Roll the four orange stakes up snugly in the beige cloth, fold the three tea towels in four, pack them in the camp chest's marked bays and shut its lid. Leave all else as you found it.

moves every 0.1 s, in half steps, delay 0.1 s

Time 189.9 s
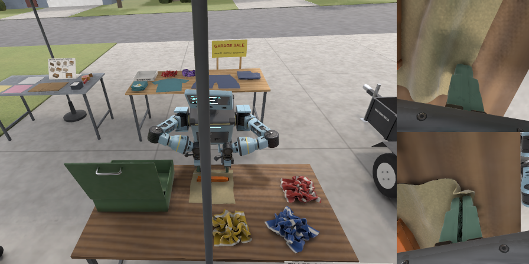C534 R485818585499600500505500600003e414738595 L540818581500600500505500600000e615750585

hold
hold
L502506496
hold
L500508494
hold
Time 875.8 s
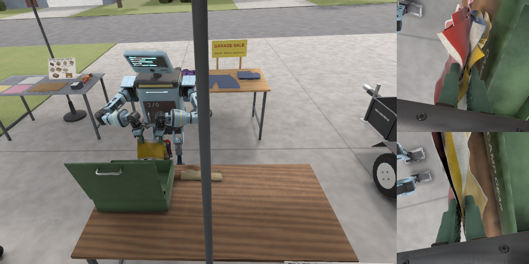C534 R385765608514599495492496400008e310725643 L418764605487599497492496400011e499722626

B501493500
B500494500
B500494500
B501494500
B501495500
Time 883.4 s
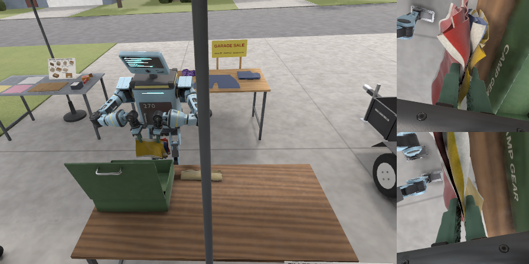C534 R378769612513599495492496400008e298730632 L412769610487599497492496400011e494726615

B559491505
B560491505
B558491505
B553492504
B543494504
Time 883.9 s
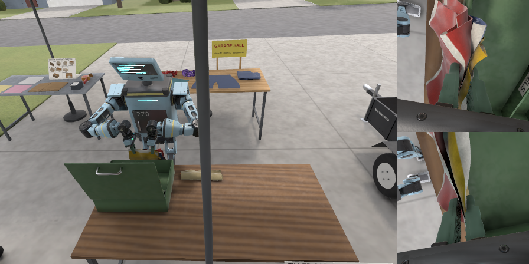C534 R373769580514599496494497400008e292729599 L406769578487599497494497400011e488726585

B531495503
B518497502
hold
hold
hold
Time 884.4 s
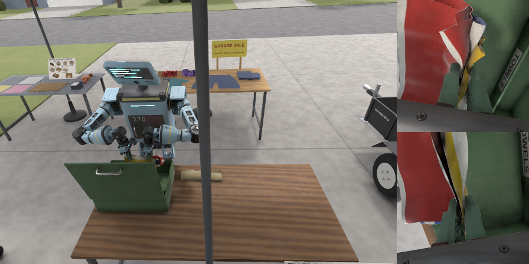C534 R371769568514599496495497400008e291730589 L405769566487599497495497400011e487726577

hold
hold
hold
hold
hold
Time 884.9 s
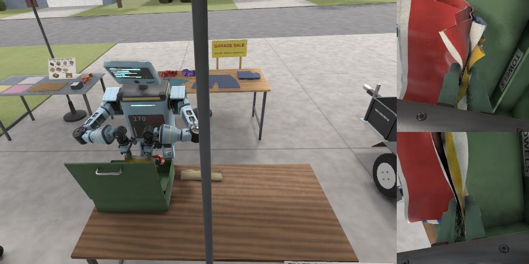C534 R371769568514599496495496400008e291730590 L405769567487599497495496400011e487726577

hold
hold
hold
hold
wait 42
R500506497503500500500 L500506497503500500500
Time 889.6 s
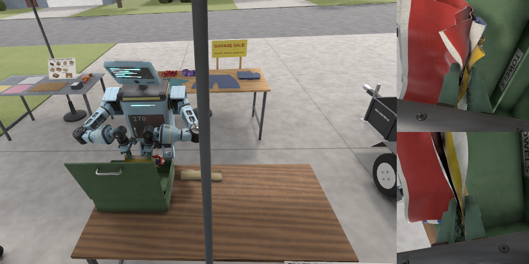C534 R371769568514599496495496400008e291730589 L405769567487599497495496400011e487726577

R499512493504500499500 L499514493506500500500
R499520490507500499500 L499520490507500499500
R498526486510500499500 L500524487508500501500
R498528486510500499500 L498528486510500499500
R498526486510500499500 L500528484510498499500
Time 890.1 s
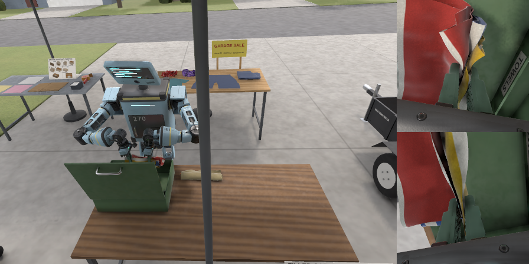C534 R371774566514599502495502400008e292732590 L405774564487599503495502400011e486729577

R498526486510498499500 L498526486511498501500
R500526484510498499500 L500528487511500501500
R501528486510500499500 L500528487510500499500
R498528486511500501500 L498526486510500499500
R498526486511500501500 L500526484510500499500
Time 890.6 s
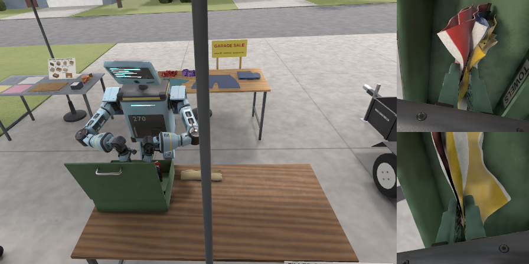C534 R370782562515598511495512401008e295735590 L404781561487598512495512401011e483733578

R500526484510500499500 L500526484510500499500
R500526484510500499500 L500526484510500499500
R498526483508500501500 L500526484508500501500
R500526484508500501500 L500526484508500501500
R500526484510500499500 L500526484510500499500
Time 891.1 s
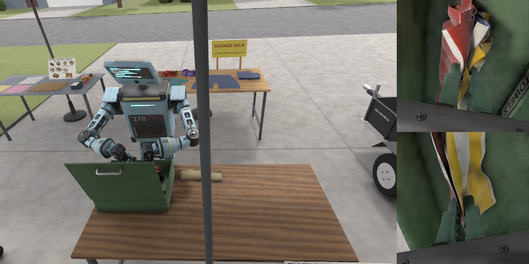C534 R370789557515597520496521402008e299737589 L404788556487597521495521402011e480736578

R500526484510500499500 L500526484510500499500
R498526483510500499500 L501526483510500499500
R498524483510500499500 L500524482510500499500
R501524483508500501500 L498524483510500499500
R500524482508500501500 L498524483510500499500
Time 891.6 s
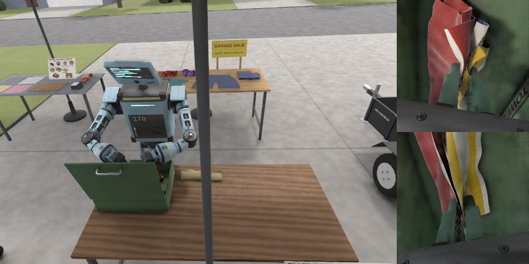C534 R370796553515594529496530405008e305740587 L404795551487594530495530405011e474738577

R500524482510500499500 L500524482510500499500
R500524482510500499500 L500524482510500499500
R500524482510500499500 L500524482510500499500
R500524482510500499500 L500524482509500498500
R499524480510500499500 L500524482509500498500
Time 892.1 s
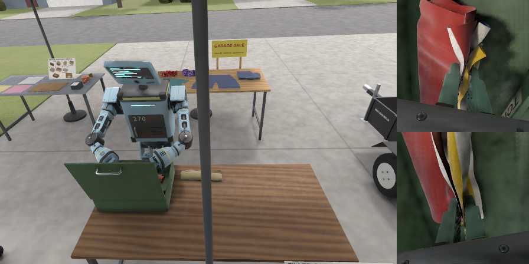C534 R370802548516591538496539408008e314741585 L403802546488591539495539408011e464740576

R500524482510500499500 L500524482510500499500
R500522482508500501500 L500522482510500499500
R500518484507500502500 L500518484507500499500
R498512489506500500500 L499512490504500499500
R499508493 L500508494
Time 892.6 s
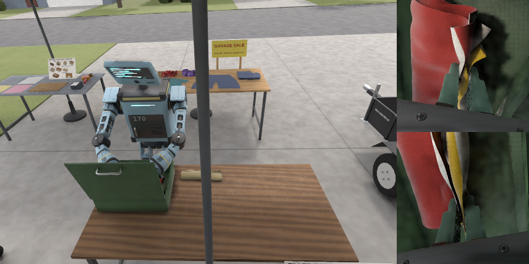C534 R370808543516588545496547412008e325741583 L403807542488588547495546412011e453740576

R500504497
hold
hold
hold
hold
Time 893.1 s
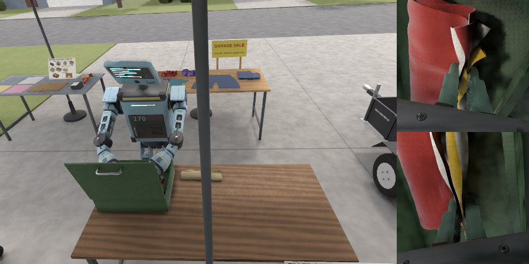C534 R370809543516587546496547412008e326741583 L403808542488587547495547412011e452740576

hold
hold
hold
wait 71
R500490503 L500492503
R499476508498500501500 L499480508
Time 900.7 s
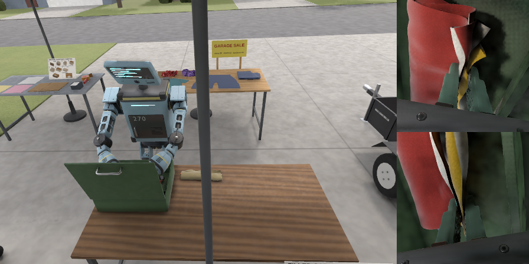C534 R369809543516587546496547412008e326741583 L403808542488587547495547412011e452740576

R499462514497500500500 L500464513497498500500
R500454518497500500500 L500454518496498501500e550486494
R498450520497500500500e456484501 L501448520
R500448521497500500500 L501448520497500500500
R500450521497500500500 L501450520
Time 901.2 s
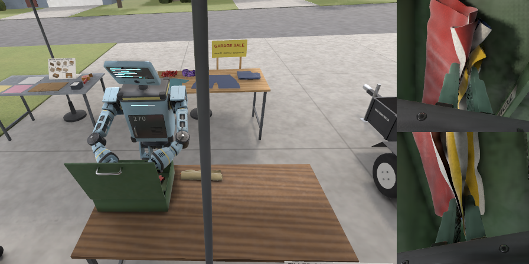C534 R369796548516589542496543410008e313738584 L403795546488589543496543410011e465736575

R500450518497500500500 L501450520497500500500
R500450518498500501500 L501450520
R500450521498500501500 L500450521500500500500
R500450521 L500450521500500500500
R498450523499500498500 L501450523498500501500
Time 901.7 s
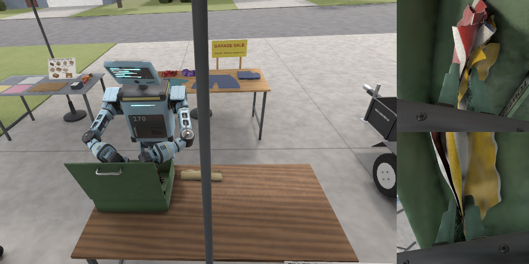C534 R370783553515591540495541409008e307735584 L403783551488590541496541409011e471733575

R501450523497500500500 L501450523497500500500
R500450524e480476498 L501450523
R500450524498500501500e480466496 L501450523500500500500e516476497
R500450521e480460496 L501450523498500501500
R500452524500500500500e482466497 L501452523
